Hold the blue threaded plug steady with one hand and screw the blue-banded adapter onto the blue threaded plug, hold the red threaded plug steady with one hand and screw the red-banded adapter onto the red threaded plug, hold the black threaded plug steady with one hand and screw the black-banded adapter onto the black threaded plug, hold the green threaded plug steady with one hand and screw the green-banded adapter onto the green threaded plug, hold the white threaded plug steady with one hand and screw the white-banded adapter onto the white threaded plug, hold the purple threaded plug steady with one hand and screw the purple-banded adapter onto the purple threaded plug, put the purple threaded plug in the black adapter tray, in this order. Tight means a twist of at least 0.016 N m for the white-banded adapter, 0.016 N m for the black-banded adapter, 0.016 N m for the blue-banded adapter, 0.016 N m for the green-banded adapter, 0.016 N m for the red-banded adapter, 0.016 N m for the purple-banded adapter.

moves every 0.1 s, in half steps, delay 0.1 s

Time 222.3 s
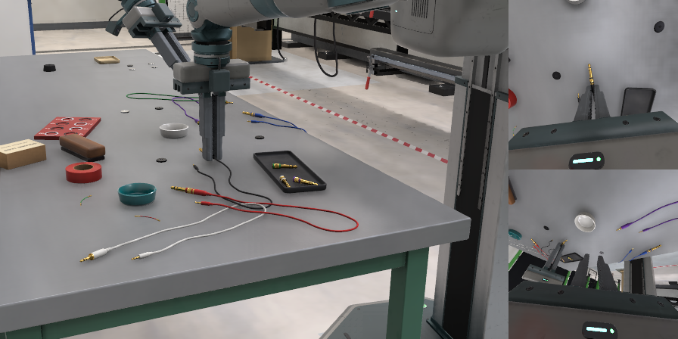C518 R468568608554574460539520590020e478509706 L481594553499600501590500543008e536508490

R506504535481464528500
R504502519490480515500
hold
hold
R503496499
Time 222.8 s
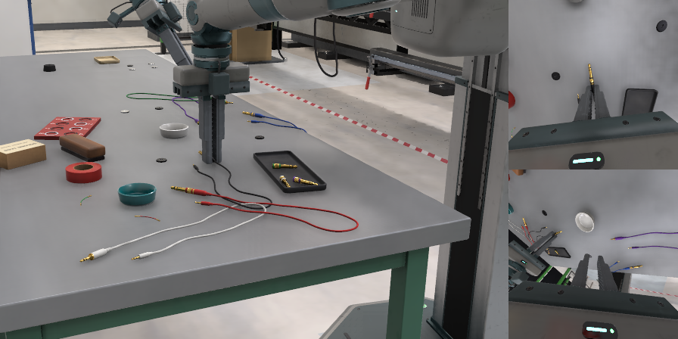C518 R469569613551577462520532593020e480509711 L481595553499600501590500543008e536508490

hold
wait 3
R502498497
R501498496
hold
hold
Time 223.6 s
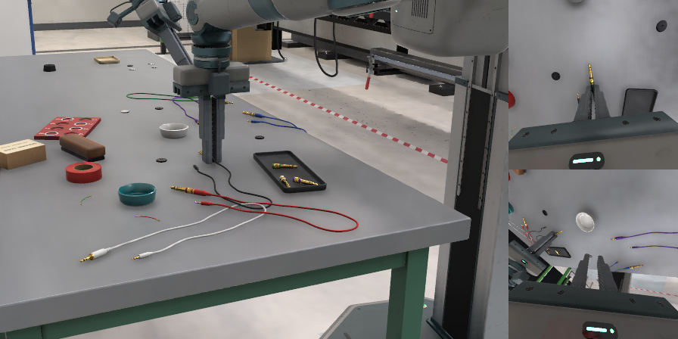C518 R468568612551577462521532593020e479509710 L481595553500600501590500543008e536508490

hold
R504500508497492505500 L503498502500500500514
R506502516492482512500 L504498501500500500512
R508504532485464526500 L503490499
R510506547478446536500 L503478499
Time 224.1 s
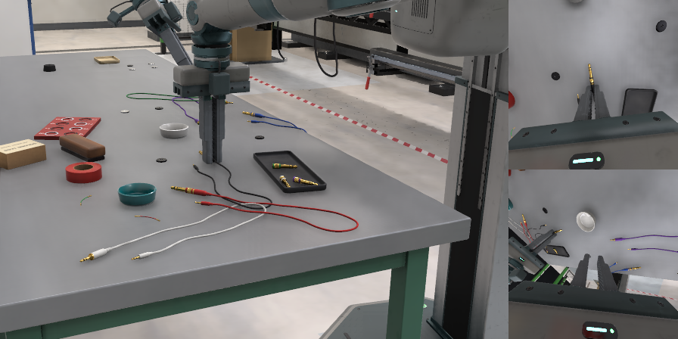C518 R469569614550578463514535593020e480509711 L481595553500600501590500543008e536508490

R513510564471428548500 L511458498500498500500
R514512574467414553500 L525442495500492500500
R515512579468404556500 L548438486500476500500
R514512581471400555500 L571444480500456500500
R515512579475398553500 L590456473498430499500
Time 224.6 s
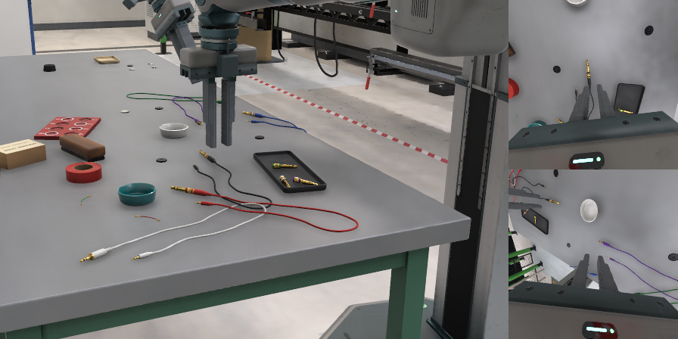C518 R471572629538588472443547568020e484510724 L487584551499600501585500553020e541502485

R515512579477396549500e527498554 L599470470499408497497e560486453
R515512579481392547500 L602480469499392497500e560488453
R514512581483392544500 L604486470501384498500e564496454
R514512581487390542500 L598492471501390498500e565498457
R514514581491390539500 L587496474501400498500
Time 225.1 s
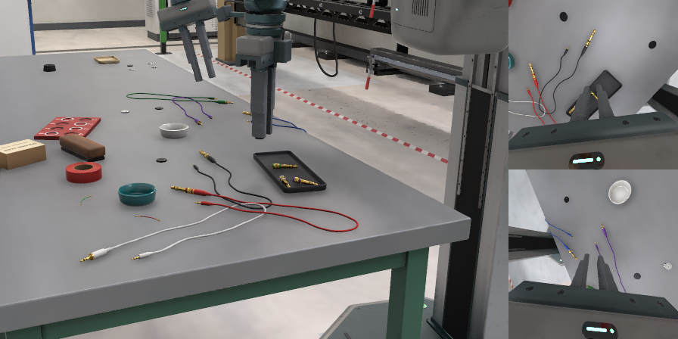C518 R473574646524595482403524498020e491509737 L508580545499600500527500596017e555500474

R514514581495388537500 L565496481499424497500
R512512580497386534500 L544496488499448497500
R514512581501386532500 L525496495
R515514579503386528500e535492545 L512498496498488499500
R514512574505394525500 L506498499
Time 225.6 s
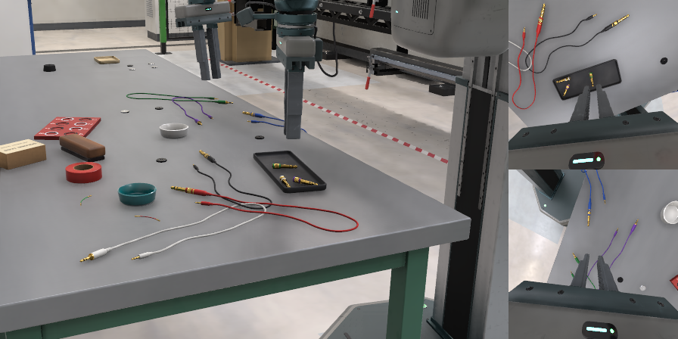C518 R475577661510599492427502432020e497510745 L517579542500600500491500600017e561501471

R512510565508406520500
R510506550507428514500
R508504534506450509500
R505500518504474505500
hold
